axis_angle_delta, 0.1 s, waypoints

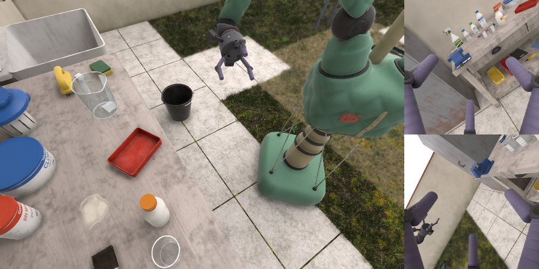R 302 -510 226, 94 35 -7, 29 -87 -40, 102. L 501 93 233, 53 -84 -7, -84 -52 -13, 102. Camera 807 -503 604, -55 -14 -82, -24 97 0

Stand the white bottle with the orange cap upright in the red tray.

right position: 0.4 -0.1 0.0
left position: 0.0 0.0 0.0
